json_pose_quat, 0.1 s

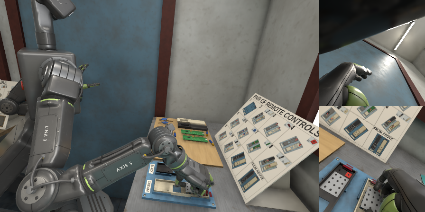R 328 -569 21, 12 11 -99, 76 -64 2, 24, tips 16 20 106, 16 74 108, 6 43 68, -10 41 61, -21 40 55. L 218 147 264, 84 -24 49, 44 -24 -86, 96, tips 15 12 123, 21 -106 124, 4 -106 125, -13 -107 122, -28 -104 102. Base. Camera -17 -821 435, 56 76 -33, 81 -58 8
{"right": {"position": [0.328, -0.569, 0.021], "rotation": [0.023, -0.904, -0.421, -0.078], "gripper": 0.024, "thumb": [0.016, 0.020, 0.106], "index": [0.016, 0.074, 0.108], "middle": [0.006, 0.043, 0.068], "ring": [-0.010, 0.041, 0.061], "little": [-0.021, 0.040, 0.055]}, "left": {"position": [0.218, 0.147, 0.264], "rotation": [0.483, -0.325, 0.383, -0.717], "gripper": 0.096, "thumb": [0.015, 0.012, 0.123], "index": [0.021, -0.106, 0.124], "middle": [0.004, -0.106, 0.125], "ring": [-0.013, -0.107, 0.122], "little": [-0.028, -0.104, 0.102]}, "base": [0.000, 0.000, 0.000]}

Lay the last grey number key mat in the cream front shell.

{"right": {"position": [0.329, -0.569, 0.020], "rotation": [0.024, -0.904, -0.421, -0.074], "gripper": 0.021, "thumb": [0.016, 0.021, 0.106], "index": [0.016, 0.071, 0.107]}}
